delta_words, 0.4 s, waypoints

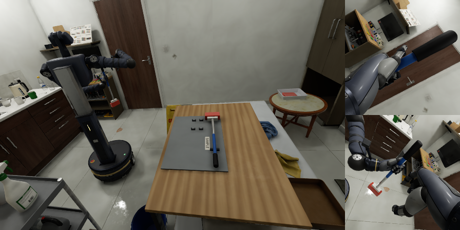R -738 409 1864, -10 99 4, -91 -10 40, 41, tips 15 8 124, 15 85 125, 7 43 74, -10 40 66, -21 39 60. L -869 471 1952, 59 -26 76, 80 5 -60, 0, tips 65 -97 78, 22 -39 60, 5 -39 53, -12 -38 48, -28 -38 58. Base. Camera 1583, -7 51 86, 99 14 0

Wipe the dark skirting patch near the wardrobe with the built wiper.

R right 1 up 1 near 4 tipaway 0 open 1t500500500i500500500m500501499r500501500l501500499 L up 2 near 3 tipaway 0t500501501i500498497m500495500r500497498l500498498 B534500516
